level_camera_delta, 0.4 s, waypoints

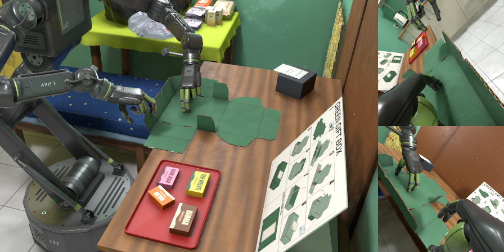R -141 725 1100, 31 95 5, 93 -32 17, 57, tips 15 11 125, 23 83 126, 6 82 125, -10 40 66, -21 39 60. L 14 800 1311, 14 99 -5, 19 2 98, 92, tips 14 7 124, 24 -100 126, 6 -99 125, -10 -40 65, -21 -39 58. Base. Camera 1615, 1 57 82, 100 -2 0

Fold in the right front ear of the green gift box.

R455554513503514485499t500501500i500500500m500500500r500500500l500500500 L500522505503500501497t501498501i500502500m500501500r500500500l501500500 B501500500
